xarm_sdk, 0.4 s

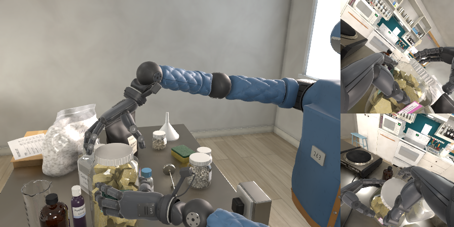R 741 -91 222, 0 28 -96, 100 5 2, 96, tips 17 -22 117, 30 115 118, 6 117 119, -19 116 116. L 734 -38 143, 27 -96 -12, -96 -27 -4, 96, tips 18 10 123, 29 -105 124, 6 -106 125, -17 -98 121. Camera 764 620 559, -22 -92 -32, -97 23 1
right.set_servo_cartesian([740.8, -90.8, 222.4, 179.1, -16.3, 93.4])
right.set_gripper_position(850)
right.move_thumb(16.6, -21.5, 117.0)
right.move_index(30.1, 115.5, 117.9)
right.move_middle(5.6, 116.7, 119.1)
right.move_ring(-18.9, 115.5, 116.2)
left.set_servo_cartesian([733.6, -37.7, 143.0, -162.6, -82.7, -91.9])
left.set_gripper_position(850)
left.move_thumb(17.5, 9.7, 122.6)
left.move_index(28.9, -104.5, 124.0)
left.move_middle(5.6, -105.5, 125.2)
left.move_ring(-17.2, -98.4, 121.1)

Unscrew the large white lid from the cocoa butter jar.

right.set_servo_cartesian([744.0, -89.1, 222.7, 179.1, -16.1, 59.5])
right.set_gripper_position(847)
right.move_thumb(17.2, -20.9, 117.2)
right.move_index(30.6, 115.2, 118.1)
right.move_middle(5.6, 116.2, 119.5)
right.move_ring(-18.5, 115.6, 116.1)
left.set_servo_cartesian([734.2, -38.1, 142.4, -161.3, -82.6, -93.2])
left.set_gripper_position(740)
left.move_thumb(16.8, 3.0, 123.5)
left.move_index(29.0, -99.9, 125.9)
left.move_middle(5.6, -105.3, 125.2)
left.move_ring(-16.9, -98.5, 121.1)
